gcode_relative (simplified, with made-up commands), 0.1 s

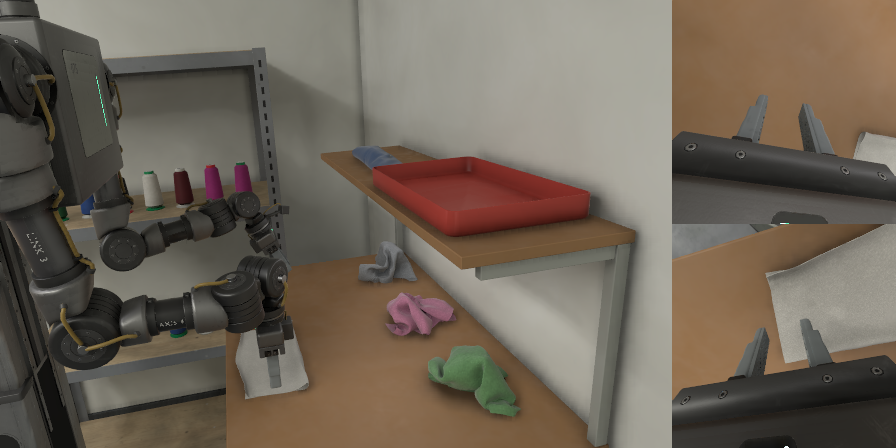R 390 -132 41, 0 0 -100, 2 100 0, 39. L 475 295 94, 45 -1 -89, -1 -100 0, 39. Base. Camera 358 -959 592, 20 93 -30, 97 -23 -7

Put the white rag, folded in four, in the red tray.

T1 G91 G1 X-0.1 Y0.0 Z-2.2
